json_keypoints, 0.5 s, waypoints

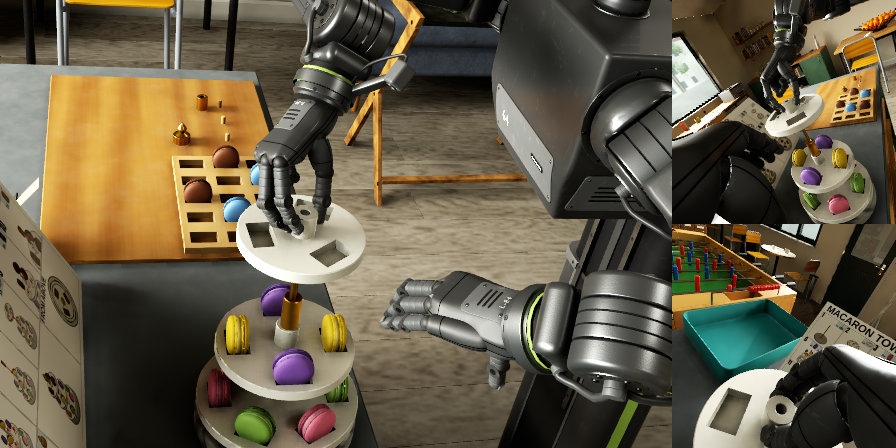R 435 189 293, -19 35 -92, 89 46 -1, 18, tips 13 23 104, 20 53 106, 5 55 106, -9 36 47, -18 35 43. L 336 376 298, -3 -36 -93, -66 71 -25, 81, tips 13 10 103, 18 -89 104, 3 -90 105, -11 -90 102, -24 -88 86. Base. Camera 616 906 804, -24 -79 -57, -97 19 14
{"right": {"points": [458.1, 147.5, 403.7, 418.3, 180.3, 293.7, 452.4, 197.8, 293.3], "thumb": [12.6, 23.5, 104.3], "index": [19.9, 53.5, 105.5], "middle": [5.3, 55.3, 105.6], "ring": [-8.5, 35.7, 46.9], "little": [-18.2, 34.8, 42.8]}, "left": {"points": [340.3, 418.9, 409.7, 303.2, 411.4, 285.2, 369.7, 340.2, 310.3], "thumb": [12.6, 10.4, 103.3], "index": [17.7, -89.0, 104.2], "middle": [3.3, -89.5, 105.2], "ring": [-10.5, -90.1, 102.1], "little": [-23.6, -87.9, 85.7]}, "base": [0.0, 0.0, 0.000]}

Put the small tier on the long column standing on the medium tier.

{"right": {"points": [458.3, 147.2, 393.0, 425.1, 183.5, 282.9, 445.9, 194.2, 282.6], "thumb": [13.9, 34.9, 101.3], "index": [19.1, 48.2, 104.1], "middle": [5.7, 49.8, 103.8], "ring": [-8.7, 35.9, 46.6], "little": [-17.9, 34.8, 42.8]}, "left": {"points": [340.1, 419.0, 409.7, 303.0, 411.5, 285.2, 369.5, 340.3, 310.3]}, "base": [0.1, 0.2, 0.000]}
